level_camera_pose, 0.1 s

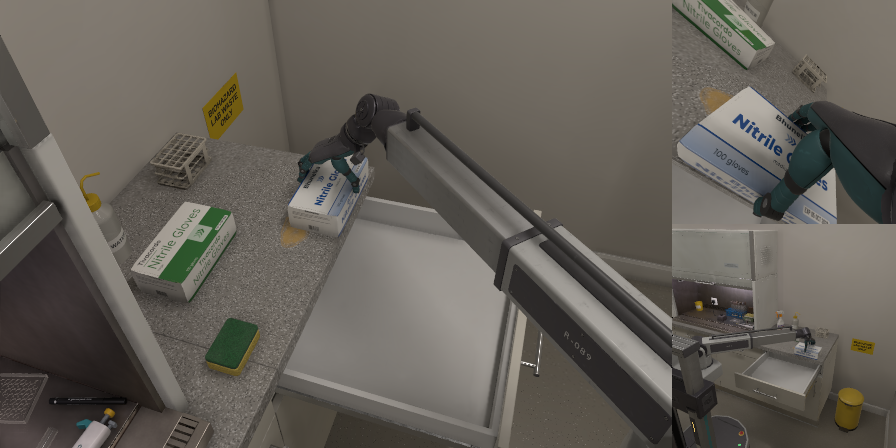R -65 807 958, -1 100 1, -94 -2 33, 93, tips 15 -19 118, 21 112 114, 4 112 119, -12 113 115, -28 103 97. Camera 1015, -4 70 71, 100 6 0
R484702489499600501406498533093t500500500i500500500m500500500r500500500l500500500

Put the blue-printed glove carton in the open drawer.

R484700489499600501406499533093t499524506i500486505m500494502r501497501
